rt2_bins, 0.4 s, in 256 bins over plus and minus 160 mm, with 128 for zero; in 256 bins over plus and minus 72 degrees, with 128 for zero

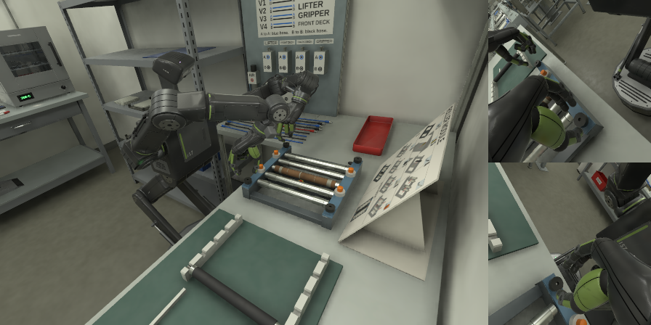R 414 -81 107, 0 -1 -100, -86 -51 0, 34, tips 15 22 124, 24 71 125, 7 72 125, -10 40 66, -21 39 60. L 415 197 102, 0 0 -100, 29 96 0, 34, tips 15 -22 124, 24 -71 125, 6 -72 125, -10 -40 66, -22 -39 60. Base. Camera 835 -605 552, -54 66 -52, 81 57 -11

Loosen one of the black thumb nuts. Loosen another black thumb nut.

0 128 128 123 128 128 49 163 128 128 128 128 128 128 128 128 128 128 128 128 128 128 128 129 127 119 128 128 57 163 128 128 128 128 128 128 128 128 128 128 128 128 128 128 128 128 128 128
